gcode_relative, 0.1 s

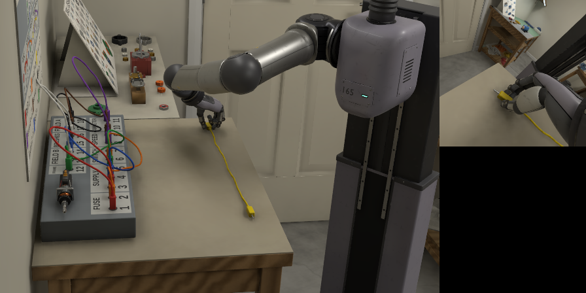R 151 -421 894, -18 -17 -97, -81 59 5, 10, tips 13 27 105, 20 50 106, 5 50 105, -9 34 56. Base. Camera 1588 753 1700, -71 -56 -42, -64 77 5

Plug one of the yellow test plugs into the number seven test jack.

G91 G1 X0.0 Y0.0 Z0.0 A0.0 B0.0 C0.0 S0.0
M100 (thumb) 0.0 6.9 -0.7
M100 (index) -0.8 -4.5 -0.8
M100 (middle) 0.0 2.2 -0.8
